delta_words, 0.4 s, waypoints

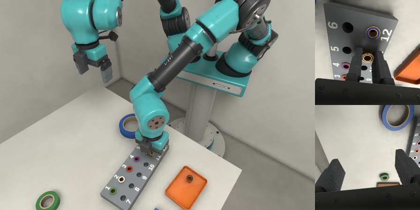R -211 387 560, 0 100 0, 88 0 -47, 94. L -18 582 379, 0 100 0, 87 0 -49, 21. Camera 632, 0 69 72, 100 0 0

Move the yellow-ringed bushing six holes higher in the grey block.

R right 0 L down 10 tipaway 0 close 21
